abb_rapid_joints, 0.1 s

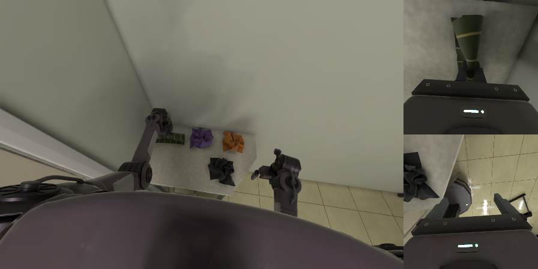R joints -20 -3 10 113 3 -94 -13, 345 -277 905, 0 0 -100, 0 -100 0, 110. L joints 25 5 10 54 -10 -79 89, 562 300 842, 0 -3 -100, 100 0 0, 16. Torso joints 900. Base. Head 9 57. Camera 124 11 1598, 53 8 -84, 15 -99 0
T_ROB_R: MoveAbsJ [-19.6,-3.3,9.6,113.4,2.5,-93.5,-12.7], vmax, fine, tool0;
T_ROB_R: g_MoveTo 110.0;
T_ROB_L: MoveAbsJ [24.9,4.7,9.9,54.0,-10.4,-79.3,89.1], vmax, fine, tool0;
T_ROB_L: g_MoveTo 16.1;
Set_torso [900.3];
Set_base [0.0,0.0,0.0];
Set_head [8.7,57.2];

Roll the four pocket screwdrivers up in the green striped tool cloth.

T_ROB_L: MoveAbsJ [23.3,4.7,9.1,55.6,-9.8,-74.3,89.1], vmax, fine, tool0;
T_ROB_L: g_MoveTo 8.4;
